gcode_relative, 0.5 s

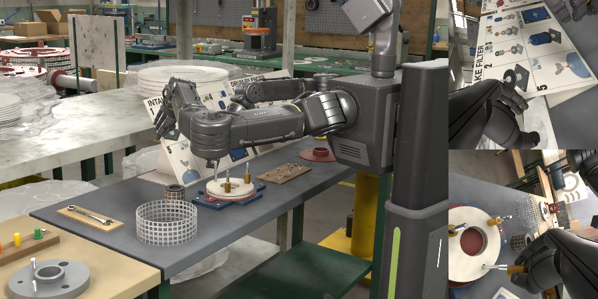R 435 256 130, 36 24 -90, -55 84 0, 10, tips 13 28 104, 18 49 105, 3 51 105, -10 45 103, -23 46 91. L 534 398 181, 41 38 -83, -67 74 0, 36, tips 13 -15 104, 18 -64 106, 3 -64 105, -10 -64 102, -23 -66 92. Base. Camera -869 1276 614, 75 -60 -28, -62 -78 1

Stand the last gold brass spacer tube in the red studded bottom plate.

T1 G91 G1 X-0.6 Y0.9 Z-0.1 A0.0 B0.0 C0.0 S0.0
T1 M100 (thumb) -0.2 -3.7 0.8
T1 M100 (index) -0.6 2.3 0.4
